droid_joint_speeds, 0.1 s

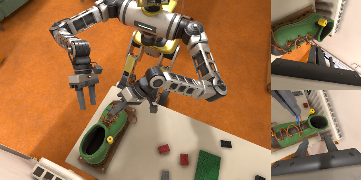R joints 85 28 -64 94 64 -72 -29, 579 -29 234, 61 42 -67, 77 -12 63, 50. L joints 78 39 -58 104 -113 69 -60, 554 75 218, 60 -47 -64, 57 -30 76, 5. Torso joints 237. Base. Camera 793 255 862, -48 -20 -85, -43 90 3

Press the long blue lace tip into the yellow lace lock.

[0.00, 0.00, 0.00, 0.00, 0.00, 0.00, 0.00, 0.54, 0.14, 0.06, -0.12, 0.00, 0.00, 0.11, -0.62, 1.00, 0.000, 0.000, 0.000, 0.00]
